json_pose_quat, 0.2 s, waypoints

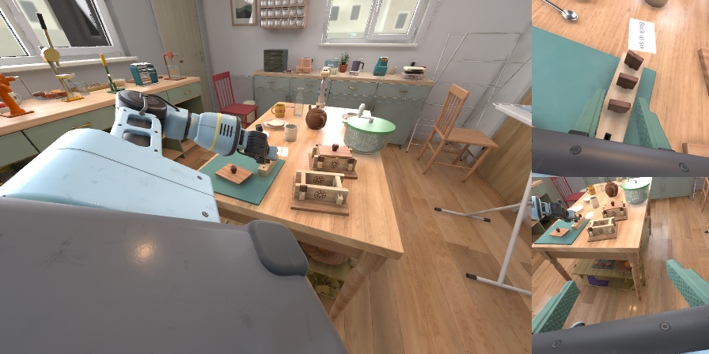R 378 -185 355, 38 84 -40, 92 -40 3, 110. L 420 728 77, 42 61 -67, 82 -57 0, 38. Base. Head 69 37. Camera 171 81 490, 28 75 -60, 94 -35 0
{"right": {"position": [0.378, -0.185, 0.355], "rotation": [0.290, -0.694, -0.466, -0.465], "gripper": 0.110}, "left": {"position": [0.420, 0.728, 0.077], "rotation": [0.188, -0.808, -0.426, -0.361], "gripper": 0.038}, "base": [0.000, 0.000, 0.000], "head": [1.209, 0.643]}

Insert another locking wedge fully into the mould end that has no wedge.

{"left": {"position": [0.420, 0.729, 0.077], "gripper": 0.001}}
